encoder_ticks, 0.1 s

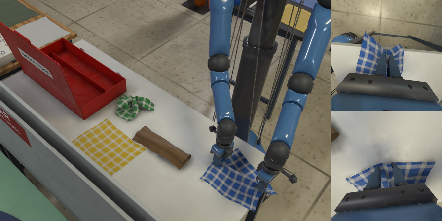R joints -21 21 60 0 -81 -36, 520 -51 14, 0 0 -100, -84 55 0, 34. L joints -7 36 48 1 -80 -111, 641 143 80, 6 -3 -100, 89 -46 7, 10. Torso joints 826. Base. Camera 1490 -24 1305, -66 -20 -72, -31 95 3
1814,2284,2731,2047,1126,1634,34,1969,2452,2592,2063,1140,788,10,826,0,0,2048

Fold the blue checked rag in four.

1814,2286,2726,2048,1129,1634,28,1970,2453,2590,2063,1141,788,6,826,0,0,2048
